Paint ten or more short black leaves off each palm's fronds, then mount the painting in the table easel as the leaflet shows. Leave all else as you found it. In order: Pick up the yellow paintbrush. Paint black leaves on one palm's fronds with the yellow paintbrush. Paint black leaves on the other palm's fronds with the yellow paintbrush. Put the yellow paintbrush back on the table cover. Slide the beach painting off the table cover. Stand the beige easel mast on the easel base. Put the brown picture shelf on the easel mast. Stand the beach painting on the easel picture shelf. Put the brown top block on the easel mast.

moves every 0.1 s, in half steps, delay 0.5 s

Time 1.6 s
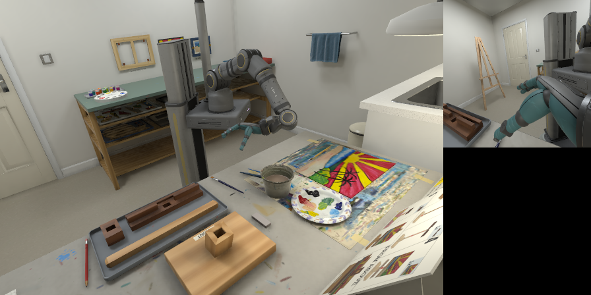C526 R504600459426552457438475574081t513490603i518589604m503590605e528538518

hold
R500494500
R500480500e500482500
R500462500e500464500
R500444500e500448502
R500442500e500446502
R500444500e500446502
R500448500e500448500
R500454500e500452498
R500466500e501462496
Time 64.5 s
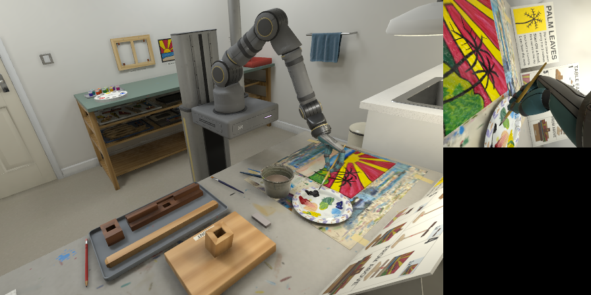C526 R582620427471588463579500438000t513535605i517545605m503546606e543506474

hold
hold
hold
hold
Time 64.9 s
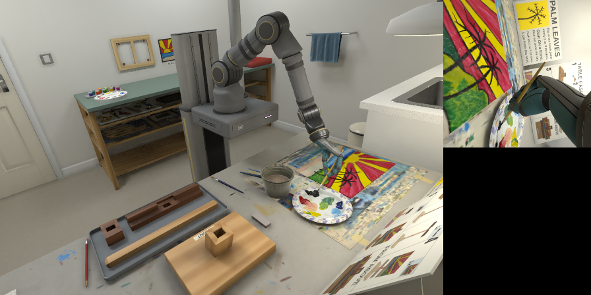C526 R581622427471588463578500438000t513535605i517545605m503546606e544508473

R501498498
R502486501
R509472504500498500500
R530464521501494498500
R553466537500490500500
R576480553500484500500
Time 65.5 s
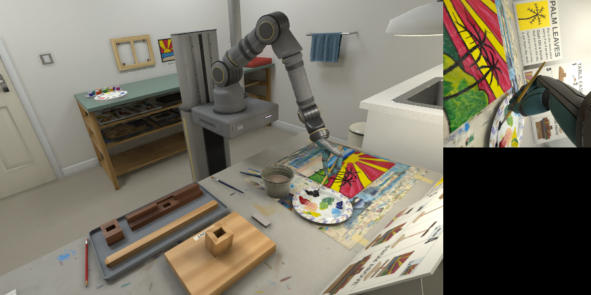C526 R582622427470588463578500438000t513535605i517545605m503546606e544508473

R590492562500482500500
R596504567500480500500
R598508568500480500500
R598508568500480500500e535530519
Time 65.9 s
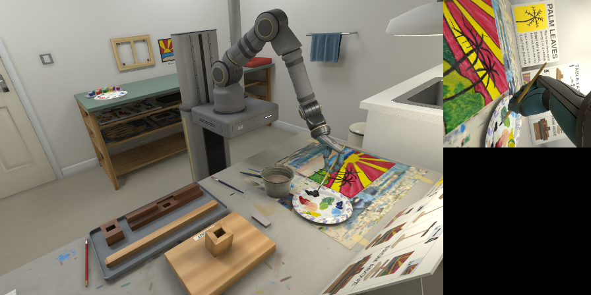C526 R585617429472588463580500439000t513535605i517545605m503546606e543505477

R596508567501480498500
R589508564501482498500
R579510557501484498500
R558512542500488500500
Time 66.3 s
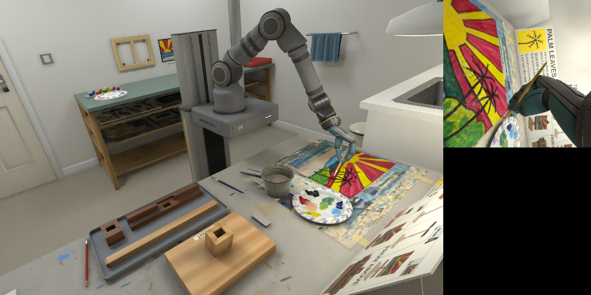C526 R601616440476588460586500449000t513535605i517545605m503546606e550507482

R537516525500492500500
R515512510
R505506503501498498500
hold
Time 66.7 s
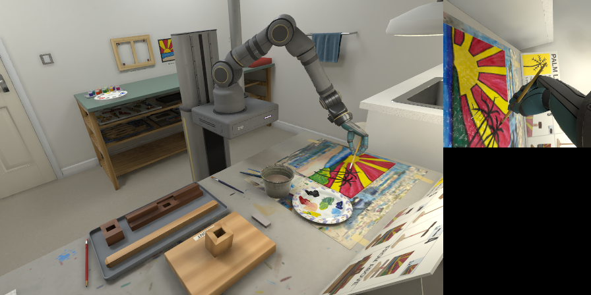C526 R618618452481588457591500459000t513535605i517545605m503546606e556513486

hold
hold
R498504499
R499510502
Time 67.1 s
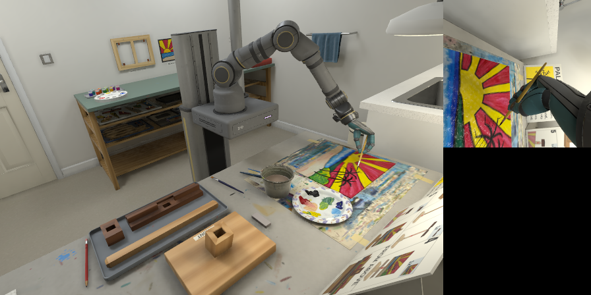C526 R625621457482588456593501463000t513535605i517545605m503546606e558516487

R499510502
R500506500
R503502490
R505500480
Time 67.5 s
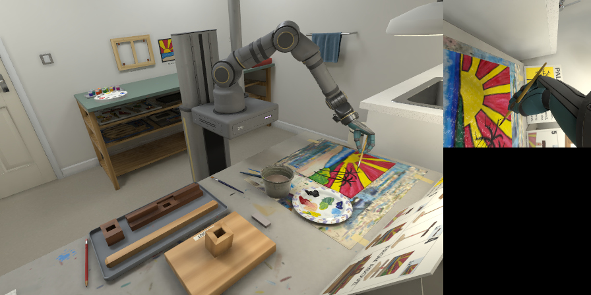C526 R625621457483588457593500463000t513535605i517545605m503546606e558517487

R507498472
R508498470
R506490474500502500500
R502484483
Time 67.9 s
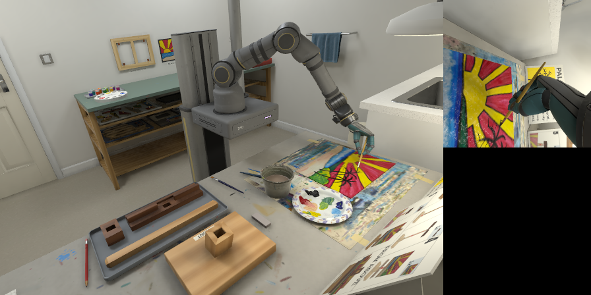C526 R625622457483588457593500463000t513535605i517545605m503546606e559518487

R491484500
R479492516
R473498527
R473502527
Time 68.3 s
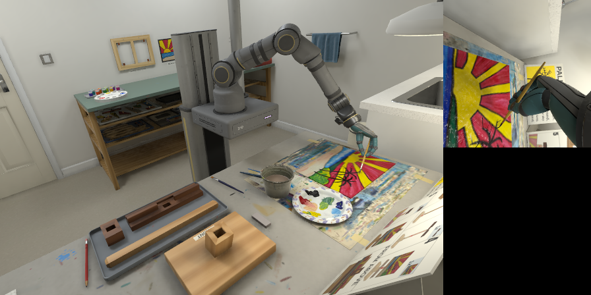C526 R626622453483588457593500463000t513535605i517545605m503546606e559519485

R481508520
R490512511
hold
R501506498
